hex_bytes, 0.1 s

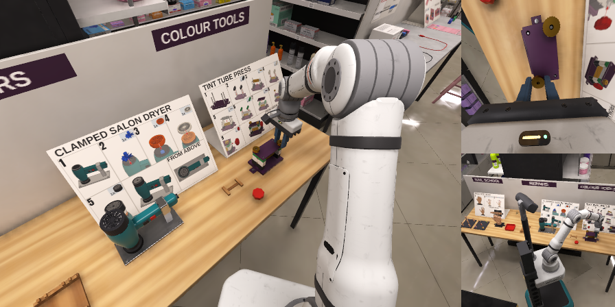R 186 572 584, 1 100 0, -58 0 82, 26. Base. Camera 669, 0 74 68, 100 0 0

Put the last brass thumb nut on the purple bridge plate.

8008018068077FFA78CE8800800800
